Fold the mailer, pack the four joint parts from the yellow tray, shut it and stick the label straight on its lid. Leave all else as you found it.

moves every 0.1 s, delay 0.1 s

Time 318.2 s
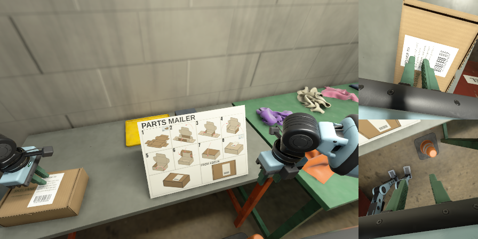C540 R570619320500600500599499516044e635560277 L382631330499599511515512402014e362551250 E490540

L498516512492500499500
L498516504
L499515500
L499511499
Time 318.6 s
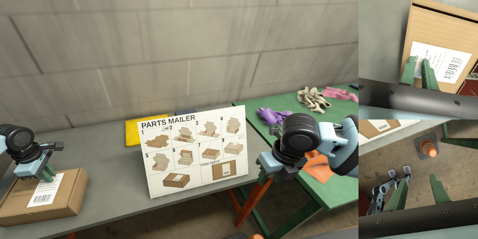C540 R570619320500600500599500516044e635560277 L381638335500600500515500401014e370555263 E490540

L499510499
L499506499
L499498499
L501495490
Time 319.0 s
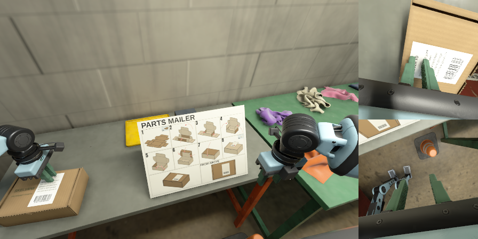C540 R570620320500600500599500516044e634560277 L381638335500600501515501401015e370556263 E490540

L504496474e486492479
L504502470e486494478
L502511483
L501512496
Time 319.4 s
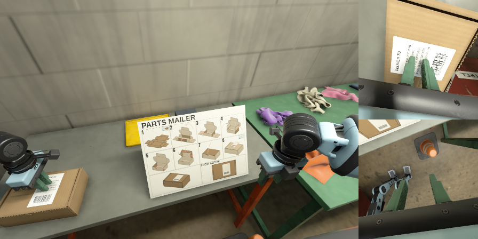C540 R570619319500600500599500516044e635560277 L382638326499600501515501401014e365553256 E490540

L500510499
L500505499
L500497499
L502494490
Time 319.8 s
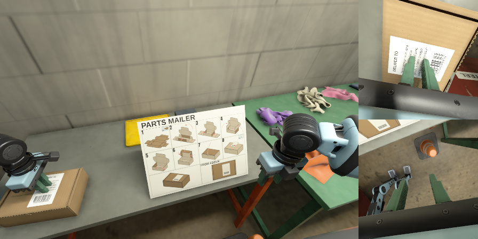C540 R570619319500600500599500516044e635560277 L382638325499600501515501401015e365554255 E490540

L504495474
L505503471
L503512483
L501514496
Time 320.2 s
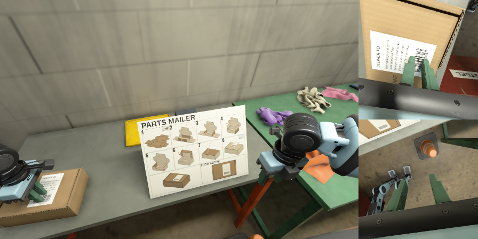C540 R570619319500600500599500516044e635560277 L384638316499600501515501401014e362553249 E490540

hold
L500505500
L500496499
L498488500499499499503
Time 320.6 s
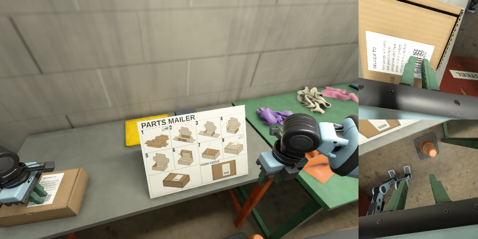C540 R570619319500600500599500516044e635560277 L384638316499600501515501401015e361554248 E490540

L494480501500498499503e498490495
L483474500501495500512e495487488
L465467498503489500500e492487479
L451466497504484500515
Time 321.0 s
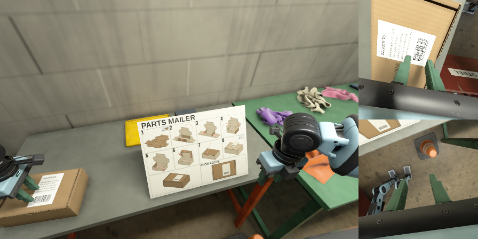C540 R570619319500600500599500516044e635560277 L378629316500600502521502402029e360550245 E490540

L442463498506482500500
L447469497505484500508
L459476498503487500500
L476486500502492500500
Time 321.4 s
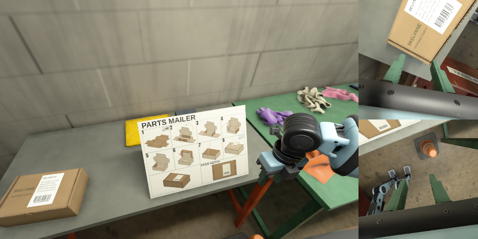C540 R570619319500600500599500516044e635560277 L356614314499600509544509411051e357547234 E490540

hold
L498500500
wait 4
L501501500
hold
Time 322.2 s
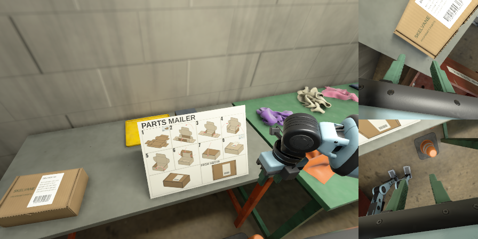C540 R570619319500600500599500516044e635560277 L352612314499599510548510413051e357546232 E490540

hold
hold
hold
hold
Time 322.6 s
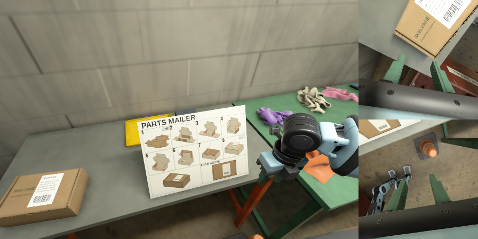C540 R570619319500600500599500516044e635560277 L352612314499599510548510413051e357546232 E490540

hold
hold
hold
hold
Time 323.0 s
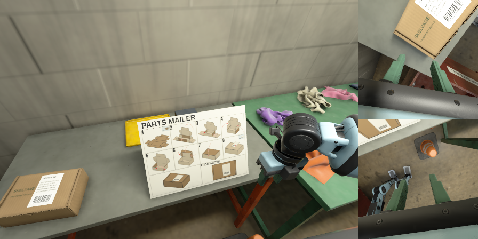C540 R570619319500600500599500516044e635560277 L352612314499599510548510413051e357546232 E490540

done
